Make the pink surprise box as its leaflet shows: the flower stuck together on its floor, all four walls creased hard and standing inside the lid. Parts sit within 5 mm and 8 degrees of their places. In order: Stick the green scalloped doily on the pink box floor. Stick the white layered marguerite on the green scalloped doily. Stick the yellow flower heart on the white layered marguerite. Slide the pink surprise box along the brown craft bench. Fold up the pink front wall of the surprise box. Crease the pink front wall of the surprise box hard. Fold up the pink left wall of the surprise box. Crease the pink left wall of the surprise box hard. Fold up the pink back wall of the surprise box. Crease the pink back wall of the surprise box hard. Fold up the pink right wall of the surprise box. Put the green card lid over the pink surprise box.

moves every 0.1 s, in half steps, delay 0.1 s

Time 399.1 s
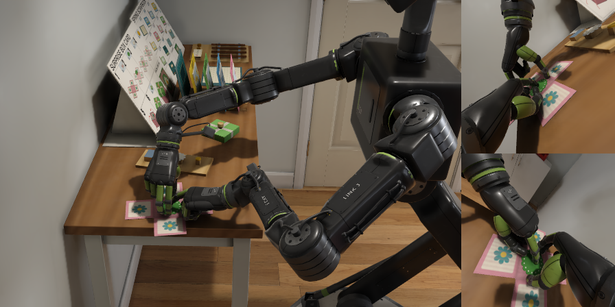C531 R462702526500600499485499401056t515511624i523582626m506582625r490540566l479539560e521652596 L474709516462592508590539482000t533422595i529389621m505460564r490462558l478463555e538661435

hold
Rt500501500
hold
Li500507503
Rt500501501
hold
Li500508503
Rt500501500
Rt500497500i501503500m500503500
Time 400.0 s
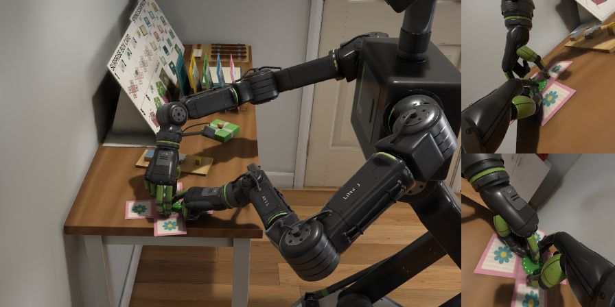C531 R462702526500600499485499401056t515511625i523582626m506582625r490540566l479539560e521652596 L474709516462592508590539482000t533422595i529390621m505460564r490462558l478463555e538661435

R501494502
R501490502t500497500 L503502500
R501482502 L507488499
R501476502 L520474497
R501470502 L548468490498500497500
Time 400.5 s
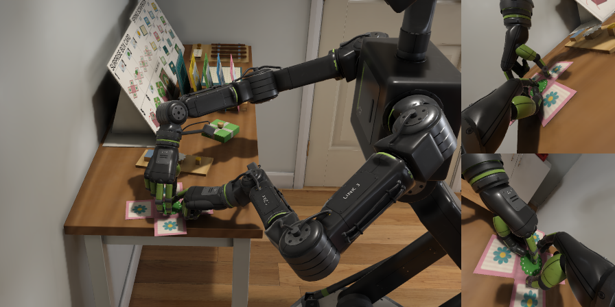C531 R462699526500600499485499401062t515508625i524585626m506585625r490540566l479539560e521651596 L476707516463593508591538482000t533422595i529396624m505460564r490462558l478463555e538660434

R503466508 L563470486499500496500i500498499e512488476
R503462523 L556480487i500494498e510488480
R503466536 L535486493499502498500i500494498e506494488
R503478536 L517492499
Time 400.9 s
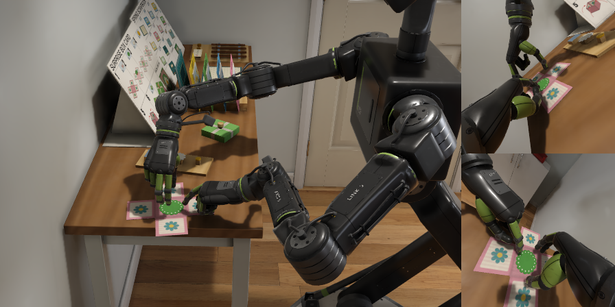C531 R462692529500600499485499401062t515508625i524585626m506585625r490540566l479539560e521648601 L486703513465593507591536482000t533422595i529393623m505460564r490462558l478463555e540658430

R502488526 L504496502499500498500
hold
hold
R503498500
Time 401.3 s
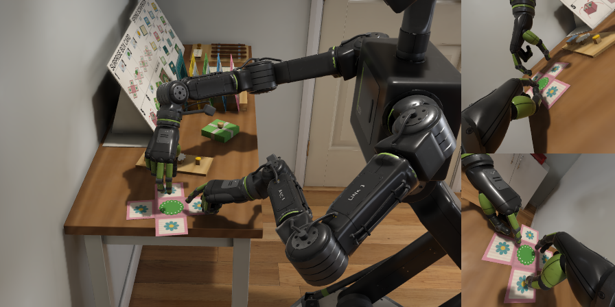C531 R462690533500600499485499401062t515508625i524585626m506585625r490540566l479539560e521648603 L487702513466594507592535481000t533422595i529391622m505460564r490462558l478463555e540658430

L503498500
hold
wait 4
L501500502
hold
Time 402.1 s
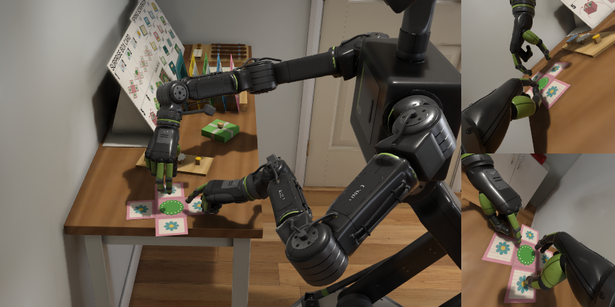C531 R462690533500600499485499401062t515508625i524585626m506585625r490540566l479539560e521648603 L487702513465594507592535481000t533422595i529391622m505460564r490462558l478463555e540658430

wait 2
Ri499501500
Rt500496500i498505500m500491497
Rt500489500i495512500m499471483
Rt500484499i494517499m499463465
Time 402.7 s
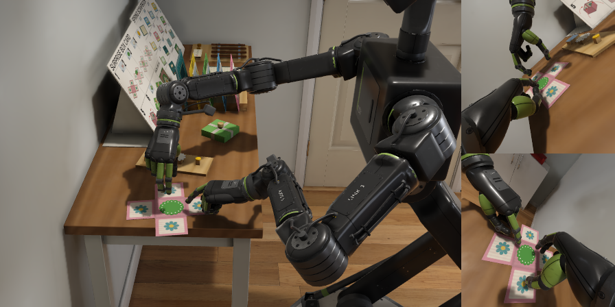C531 R462690533500600499485499401063t515501625i521594626m505564615r490540566l479539560e521648603 L487703513466594507592535481000t533422595i529391622m505460564r490462558l478463555e540658430

Rt500484498i493515498m500472459
Ri496508498m501487470
Rm501496487
Rm501498493
